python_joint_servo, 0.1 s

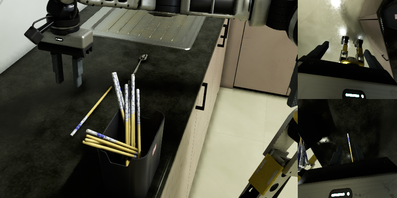R joints 90 37 -68 55 -101 103 -28, 583 -317 162, 7 6 -100, 71 -71 1, 35. L joints 127 42 -88 108 125 -105 72, 341 151 295, 0 0 -100, 0 -100 0, 110. Torso joints 385. Camera 732 363 596, -38 -72 -59, -89 46 1
right.servo_j([1.572, 0.642, -1.186, 0.957, -1.764, 1.804, -0.496])
right.gripper.move(0.035)
left.servo_j([2.208, 0.734, -1.543, 1.893, 2.179, -1.833, 1.249])
left.gripper.move(0.110)
torso.move(0.385)

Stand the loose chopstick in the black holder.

right.servo_j([1.491, 0.642, -1.215, 0.963, -1.787, 1.743, -0.477])
